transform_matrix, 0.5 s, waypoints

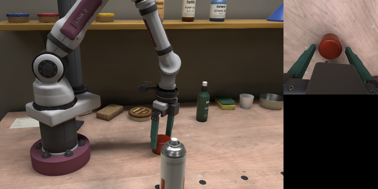R 214 221 41, -8 0 -100, 0 -100 0, 78. Camera 589 -391 448, -56 76 -34, 80 60 1
matrix: 0.997 0.003 -0.075 0.214 0.003 -1.000 -0.003 0.221 -0.075 0.003 -0.997 0.041; gripper: 0.078

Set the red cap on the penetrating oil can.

matrix: 0.997 0.003 -0.073 0.214 0.003 -1.000 -0.001 0.221 -0.073 0.001 -0.997 0.025; gripper: 0.068
